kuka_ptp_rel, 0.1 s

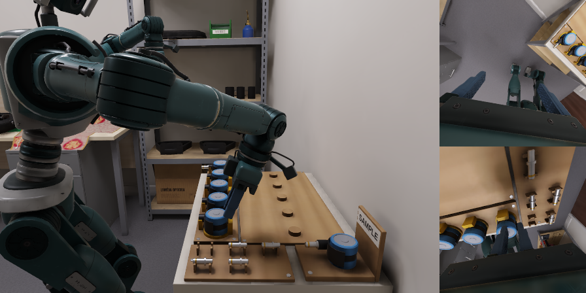R joints 84 73 -101 100 -77 88 -130, 350 -371 73, -34 16 -93, -42 -91 0, 20. L joints 116 59 -89 125 115 -101 69, 330 217 301, 0 0 -100, 0 -100 0, 110. Torso joints 398. Base. Camera 104 -907 387, 37 89 -28, 92 -39 -2

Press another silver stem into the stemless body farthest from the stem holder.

R: PTP_REL {A1 -0.86, A2 0.99, A3 -0.14, A4 -1.40, A5 -0.43, A6 -0.41, A7 -2.47}
